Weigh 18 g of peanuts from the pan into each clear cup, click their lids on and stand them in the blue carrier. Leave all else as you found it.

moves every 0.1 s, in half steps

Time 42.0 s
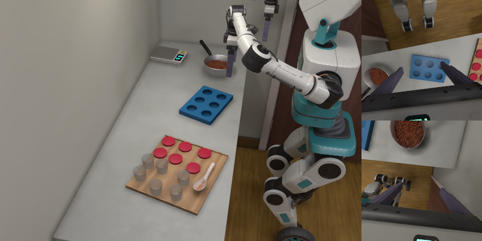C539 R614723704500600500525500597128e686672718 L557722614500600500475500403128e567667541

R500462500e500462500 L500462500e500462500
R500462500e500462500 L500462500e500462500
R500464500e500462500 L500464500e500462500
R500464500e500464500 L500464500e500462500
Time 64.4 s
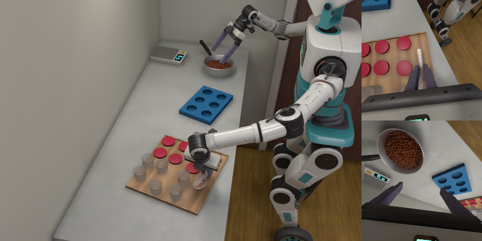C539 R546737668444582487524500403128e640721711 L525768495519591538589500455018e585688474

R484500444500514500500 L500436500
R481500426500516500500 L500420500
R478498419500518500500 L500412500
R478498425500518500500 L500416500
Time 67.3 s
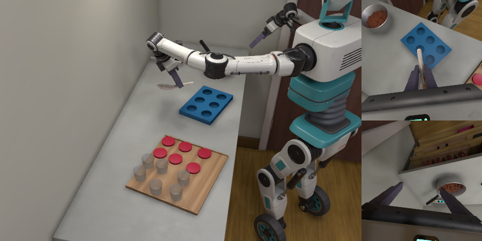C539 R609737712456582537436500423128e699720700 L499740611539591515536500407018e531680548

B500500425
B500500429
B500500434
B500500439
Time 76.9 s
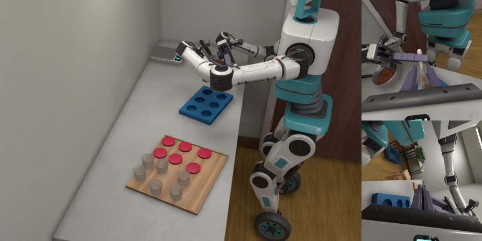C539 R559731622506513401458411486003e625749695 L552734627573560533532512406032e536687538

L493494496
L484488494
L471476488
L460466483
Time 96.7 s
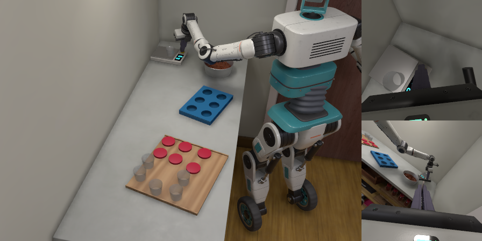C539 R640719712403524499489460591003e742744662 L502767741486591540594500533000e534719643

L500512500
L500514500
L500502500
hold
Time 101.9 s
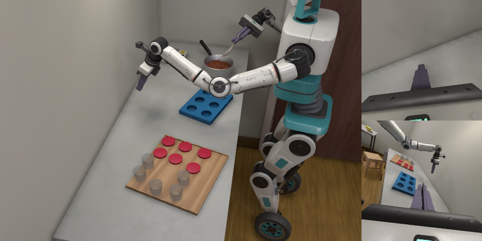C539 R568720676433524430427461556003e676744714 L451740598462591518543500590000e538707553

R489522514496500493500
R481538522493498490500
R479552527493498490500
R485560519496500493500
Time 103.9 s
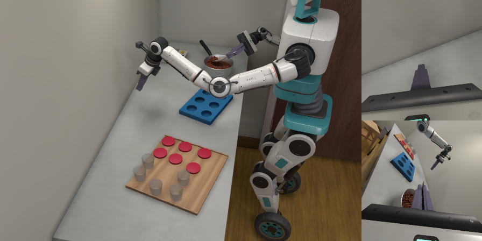C539 R563742681426517435448424540003e680752698 L451740598462591518543500590000e538707553

R511476488513498515500
R518500482520500527500
R520520477526500538500
R518530476529500542500
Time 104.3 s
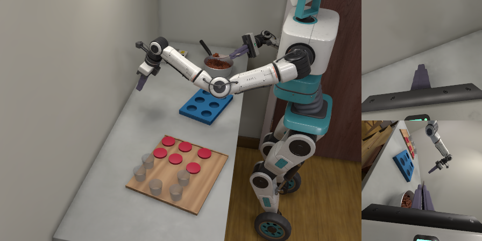C539 R567743677423510437467409526003e685753690 L451740598462591518543500590000e538707553

R513532482530500539500
R509526487526500532500
R504520493522500525500
R501516496515498516500
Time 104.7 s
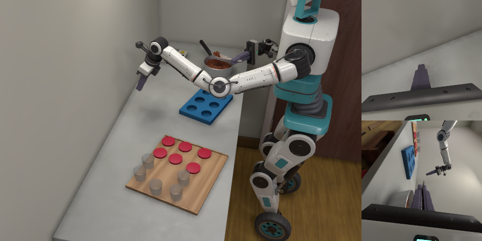C539 R569749675421504439489401508003e687755680 L451740598462591518543500590000e538707553

R501510498509498510500
R499504498504500505500
hold
R500500500
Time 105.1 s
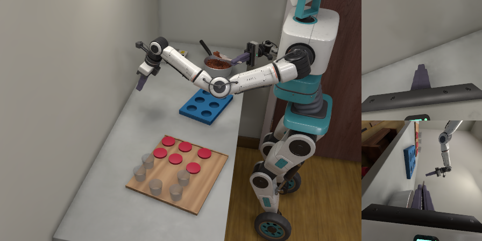C539 R569750674421503439492400506003e687755679 L451740598462591518543500590000e538707553

hold
hold
hold
R492494502500502500500
R478488504498504499500
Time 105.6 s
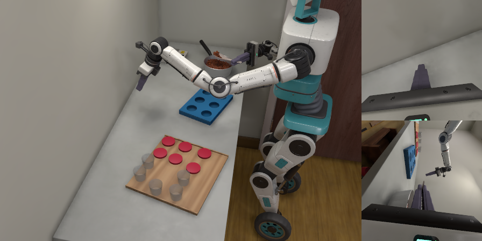C539 R568749675421503439492400506003e687755679 L451740598462591518543500590000e538707553

R460478507495508497500e471510502
R441468511494512495500e459514504
R423458516492516494500
R412454521490518493500
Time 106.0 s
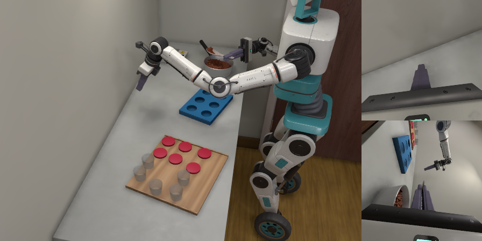C539 R556743677416503446489401512003e678758681 L451740598462591518543500590000e538707553

R407458523490520493500
R401464525490522493500e419510509
R399476525489522491500e414508498
R398488528489522491500e413504494
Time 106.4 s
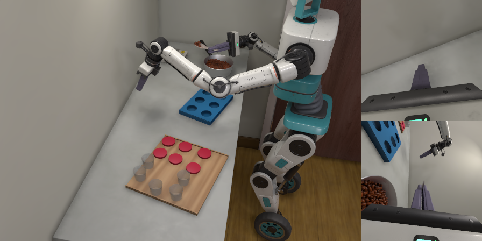C539 R534735682409504458486403522003e660760684 L451740598462591518543500590000e538707553

R398500530489522491500e414498490
R398506530489522491500
R398510530489522491500
R399512532489520491500
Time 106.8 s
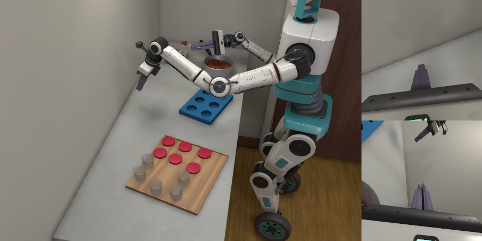C539 R512735688404507472484407532003e641758681 L451740598462591518543500590000e538707553

R401512531489520491500
R407508531486520489500
R432500530477514486500
R456494529466508483500
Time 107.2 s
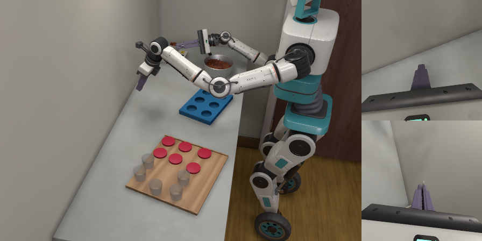C539 R493736695402512483481413546003e624753679 L451740598462591518543500590000e538707553

R475490530460504483500
R486484529460502483500
R488480531460500483500
R488478531462500484500
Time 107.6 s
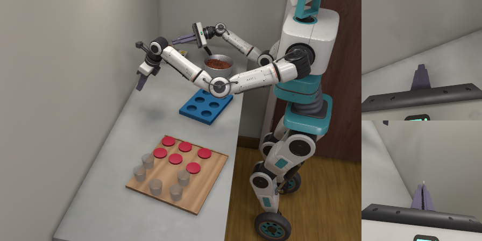C539 R488733702404519480472434570003e614747681 L451740598462591518543500590000e538707553

R490480530464500485500
R490480530467500487500
R488478531469500486500
R486480531471500488500
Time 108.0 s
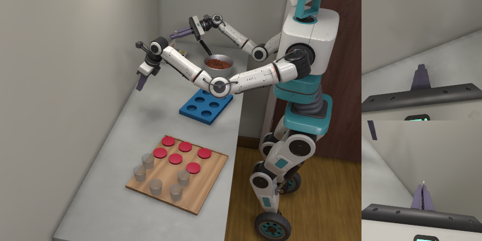C539 R486728708406523474466458584003e607739687 L451740598462591518543500590000e538707553

R486482531471502488500
R489484532471502488500
R489486532471500488500
R487488533471500488500
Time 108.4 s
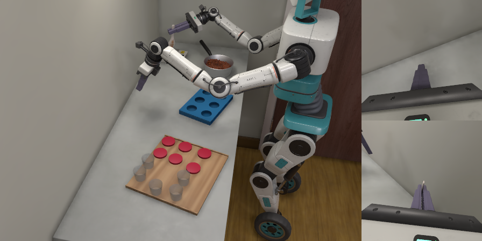C539 R483724715409526468463481591003e601731694 L451740598462591518543500590000e538707553

R488490529474500491500
R490494524479502492500
R494496516486502494500
R496498509493500496500
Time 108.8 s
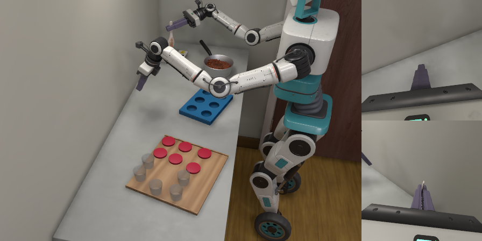C539 R481723720410526465463498593003e598723699 L451740598462591518543500590000e538707553

hold
hold
hold
hold
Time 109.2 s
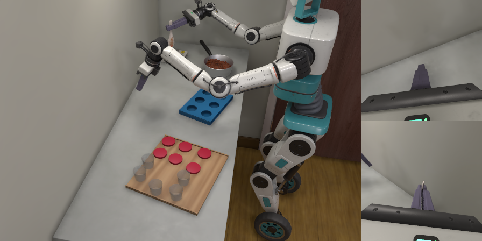C539 R480723721411526464463500593003e598722700 L451740598462591518543500590000e538707553

R503490495503500503500
R507478488507500504500
R517466474514498506500
R532460461519494509500e510534470
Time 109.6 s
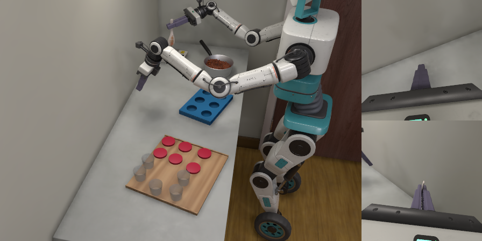C539 R482718718410526465463494593003e599725697 L451740598462591518543500590000e538707553

R565472450517488510500
R594490443511482509500
R607502439509478508500
R612506440509478508500
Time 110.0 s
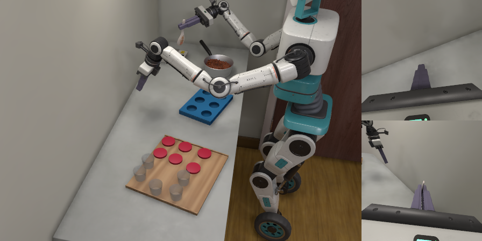C539 R498715708411524460456482588003e607738691 L451740598462591518543500590000e538707553

R612506442509476508500e553550480
R612506442508476506500e550542479
R612508442508476506500e551538483
R613510444508476506500e554536484
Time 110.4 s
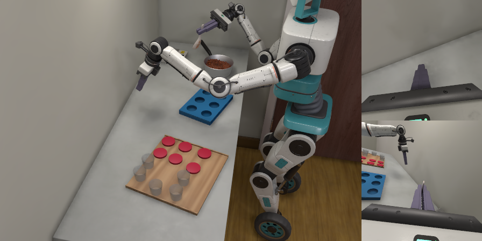C539 R525716694418523447443473577003e619749687 L451740598462591518543500590000e538707553

R613510446508476506500e571536502
R614508448508476506500e592534523
R614508448508476506500e599528525
R611510451506476507500e600520527
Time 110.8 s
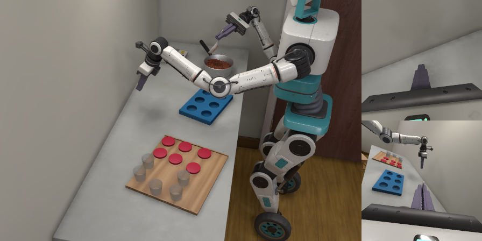C539 R547718684425523438434466567003e638756689 L451740598462591518543500590000e538707553

R592520467502470501500e583506536
R569532486499466496500e562490555
R529544508496466493500e539478570
R498552523493472490500e507476560
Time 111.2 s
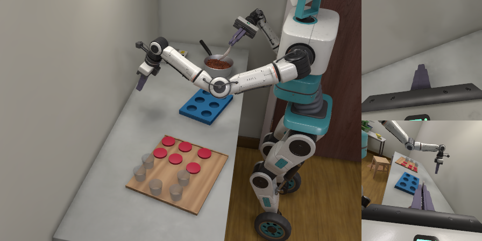C539 R565725679443524421419466548003e652755699 L451740598462591518543500590000e538707553

R491558519495484491500
R494560508
R495552504502500501500
R493542504504500505500
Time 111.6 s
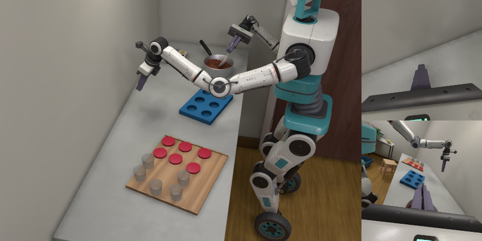C539 R563737682450524417415469542003e653754701 L451740598462591518543500590000e538707553

R488528508505500511500
R484518509509500516500
R481516508509502518500
R481514508510502520500
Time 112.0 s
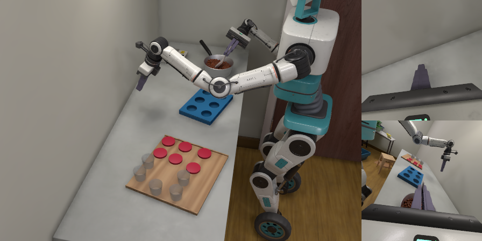C539 R560741683448523418418460540003e653755700 L451740598462591518543500590000e538707553

R484506509509500518500
R486496508508500512500
R496474501504500507500e488498501
R509456495503498503500e493498504
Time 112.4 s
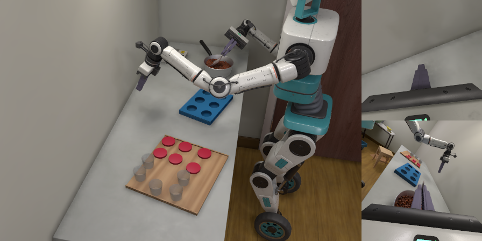C539 R557741684445522419423448538003e651755700 L451740598462591518543500590000e538707553

R518462491504498507500
R524482489507500517500
R529502485513500530500
R535516484520500540500
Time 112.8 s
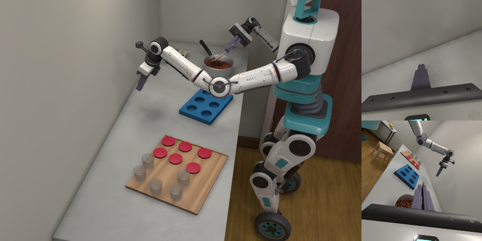C539 R562736682443520420431436534003e656756697 L451740598462591518543500590000e538707553

R537528483522500548500e549518438
R535534484523500552500e544516431
R528536483525498549500e536512439
R521536488524500545500
